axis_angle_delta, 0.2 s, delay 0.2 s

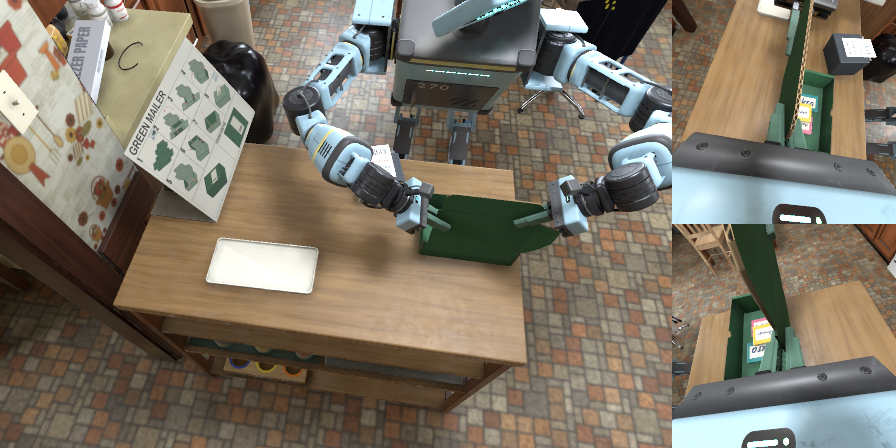R 616 -15 1021, 0 82 -58, 100 1 1, 7. L 617 139 1072, 2 -71 -70, -100 -1 -2, 3. Base. Camera 1161 -164 1879, -51 -9 -86, -16 99 -2

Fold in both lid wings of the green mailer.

right position: 0.0 0.3 -1.1; rotation: 0.67 -0.07 -0.74 0.4; gripper: 0.0
left position: 0.1 0.9 0.5; rotation: -0.77 0.10 0.62 0.6; gripper: 2.6
base: 0.0 0.0 0.0
